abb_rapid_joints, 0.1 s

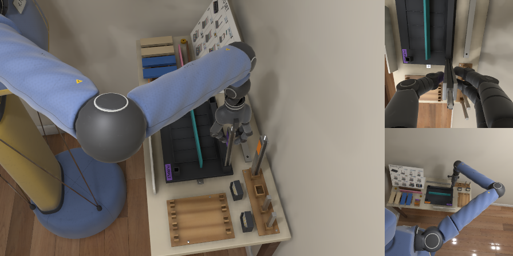R joints 106 57 -120 103 -70 3 140, 732 -453 1079, 3 0 -100, 100 -9 2, 17, tips 0 -20 175, 15 19 178, -15 19 177. Torso joints 900. Base. Camera 455 -1075 2066, 13 57 -81, 97 -22 0
MoveAbsJ [105.6,57.4,-120.5,103.2,-70.3,2.9,139.7], vmax, fine, tool0;
g_MoveTo 16.6;
Set_thumb [0.0,-19.8,175.2];
Set_index [15.2,19.1,177.8];
Set_middle [-15.2,19.4,177.5];
Set_torso [899.8];
Set_base [0.0,0.0,0.0];

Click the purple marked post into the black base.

MoveAbsJ [105.6,57.3,-120.5,103.2,-70.4,2.9,139.7], vmax, fine, tool0;
g_MoveTo 19.1;
Set_thumb [0.0,-21.8,175.2];
Set_index [15.2,21.1,177.8];
Set_middle [-15.2,21.4,177.5];
